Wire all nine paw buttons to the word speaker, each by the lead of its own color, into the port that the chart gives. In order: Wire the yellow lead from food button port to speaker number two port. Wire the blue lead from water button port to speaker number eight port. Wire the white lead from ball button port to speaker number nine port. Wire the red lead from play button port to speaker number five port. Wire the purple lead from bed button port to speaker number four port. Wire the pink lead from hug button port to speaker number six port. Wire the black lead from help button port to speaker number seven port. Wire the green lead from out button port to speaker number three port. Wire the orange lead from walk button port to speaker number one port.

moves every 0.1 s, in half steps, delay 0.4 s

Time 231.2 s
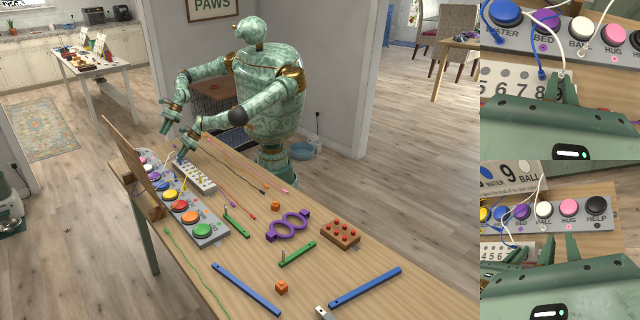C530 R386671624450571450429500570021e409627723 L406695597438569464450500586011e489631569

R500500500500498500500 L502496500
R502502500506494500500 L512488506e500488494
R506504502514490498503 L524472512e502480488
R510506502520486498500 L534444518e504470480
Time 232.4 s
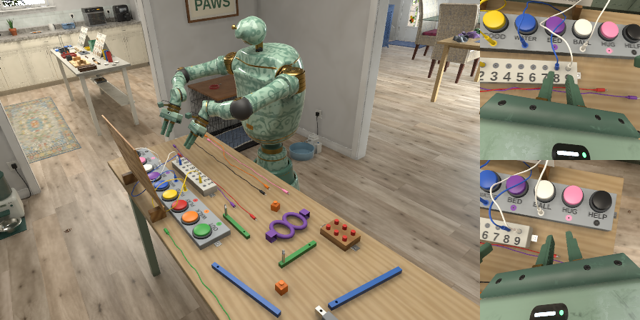C530 R389674625461583462417485553024e407623718 L421677596444576467457508590024e493618559

R512508504526482500500 L554506434492520468503e544476466
R510506504526482498500 L554506432492522468500e544476470
R510506504526482498500 L554506432494522468500
R510508504524482498500 L552504432494520470500
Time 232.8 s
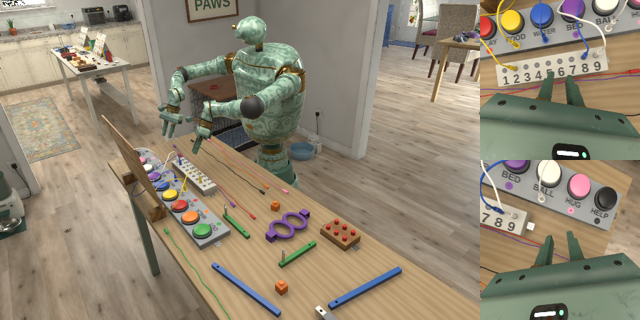C530 R391676625467590473410478537027e406621713 L433678581457586471476520595024e503613548

R510508504524482498500 L554504432494520470500
R510506506526482498500 L554504434492520470500
R510506506526482500503 L554504434492520470503
R510506504524482500500 L552502432492522468500
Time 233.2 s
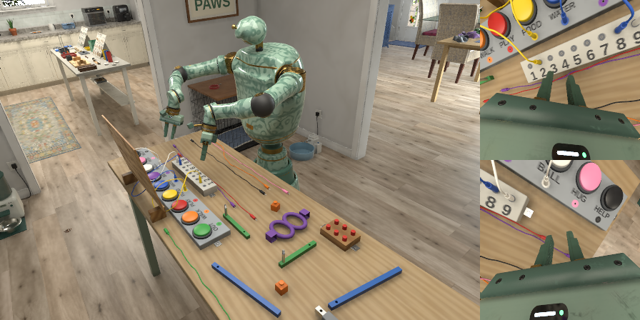C530 R394678626470595487406473519027e406619706 L444680567473592472498529596027e513609541

R510506504526482498500 L552502432494522468500
R508506504526482498500 L552502434494520470500
R508506504526482498500 L554502432492520470500
R508508506524482498500 L554502432492522470500
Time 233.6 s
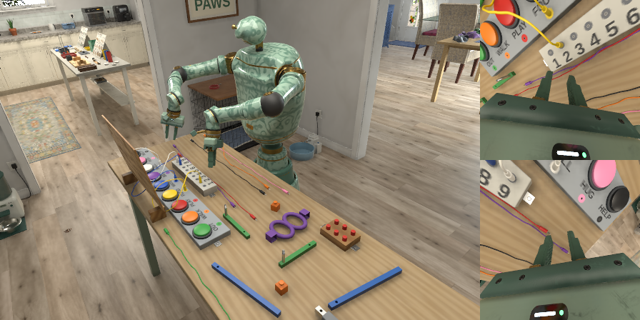C530 R396680627472596501404472501030e406617699 L456681551490595469520532593030e522607536

R508510506524482500500 L552504432492522470500
R510510504526482500500 L552504432492520470500
R508512504526482498500 L552506432492520470503
R508516504524482498500 L552512430492520470500
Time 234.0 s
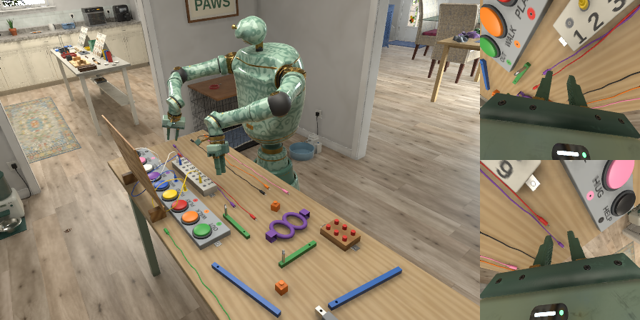C530 R397681628473595516405476482030e407616691 L467681536506593464542530586030e528606534

R508518506524482498503 L552516432492522470500
R508522504526482500500 L552522432492522470500
R508526504526482500500 L550526432492522470500
R508530502524482498500 L550532432492522470500
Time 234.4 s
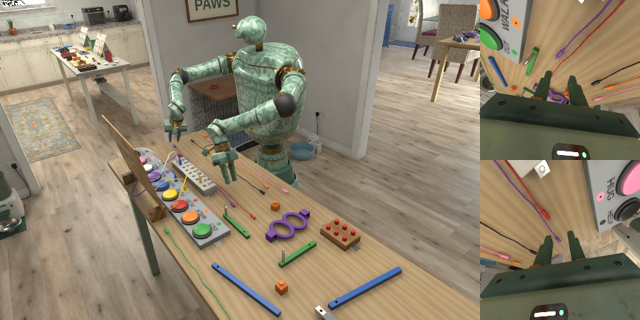C530 R399685629471590531409483463030e410617681 L480683519522587456563521575033e534608532

R508532502524482498500 L548536434494520472500e504522500
R506526504520486500500 L540530446494516478500e502518500
R504520502514490500500 L530520460494514484500e502516500
R502510502508494500500 L516510480496508492500
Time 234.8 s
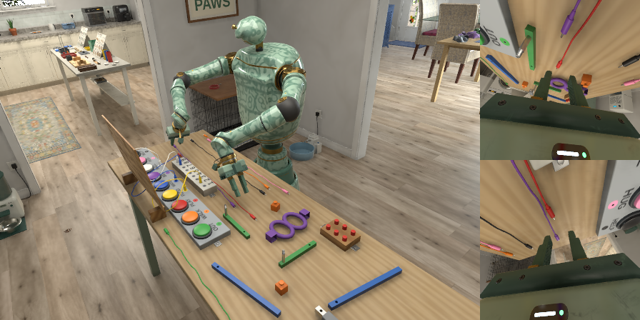C530 R401690629467584543414492450033e413619675 L490688505533579448577510563033e536611532

R502502502
L500500500500500500500
hold
hold
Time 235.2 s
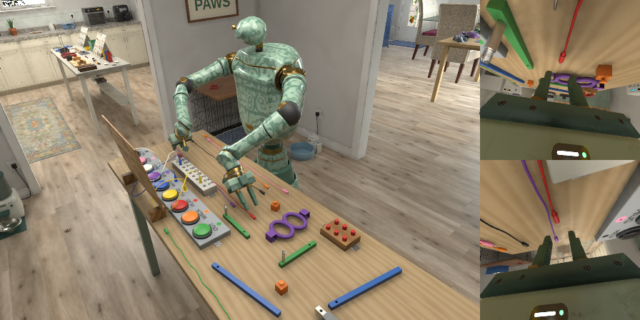C530 R402695630464578551419500442033e417624669 L498694494538571441584500554033e537615532

hold
hold
R502524500498500500485
R502548498
R502550498500500500500
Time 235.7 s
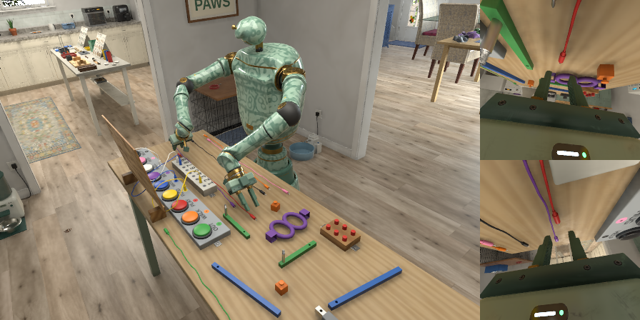C530 R402695630463578551419500441033e417625668 L498695494538571441584499554033e537616532

R502536500
R502520502
L500498502
R502504500500500500482
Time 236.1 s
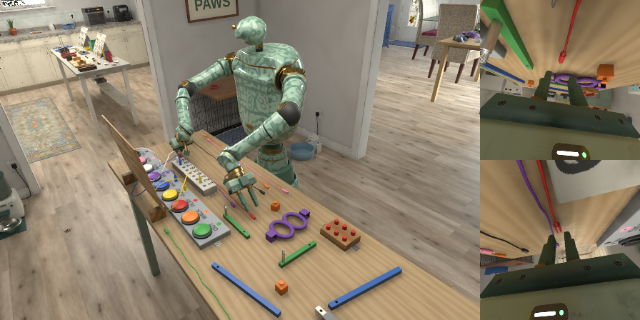C530 R402702629463578551419500441018e419629668 L498695494538571441584500554033e537616532

hold
hold
hold
hold
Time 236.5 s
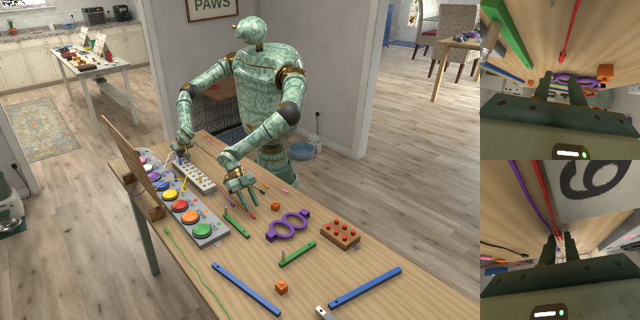C530 R402705629463578551419500441011e421632667 L498695494538571441584500554033e537616532

hold
R502484500
R504460498
R508440498500502500500
R518434500500506500500
